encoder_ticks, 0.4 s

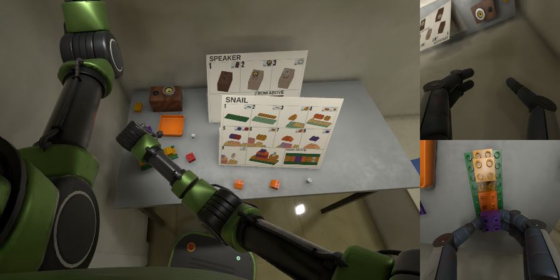R joints -61 36 61 -18 -65 -150, 416 340 812, -5 -3 -100, -82 -56 5, 25, tips 0 -20 144, 12 22 146, -12 22 147. L joints 20 76 75 -21 -109 -123, 736 459 1336, 45 -14 -88, 17 98 -7, 56, tips 0 37 146, 12 -36 147, -12 -36 147. Torso joints 570. Base. Head 12 59. Camera 101 17 1560, 50 10 -86, 21 -98 0
1348,2462,2746,1849,1311,342,25,0,-20,144,12,22,146,-12,22,147,2277,2915,2898,1812,807,648,56,0,37,146,12,-36,147,-12,-36,147,570,0,0,2048,2183,2720

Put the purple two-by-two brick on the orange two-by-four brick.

1349,2463,2728,1847,1326,345,10,0,9,130,12,-6,134,-12,-7,134,2277,2916,2896,1813,808,649,56,0,37,146,12,-36,147,-12,-36,147,570,0,0,2048,2183,2720
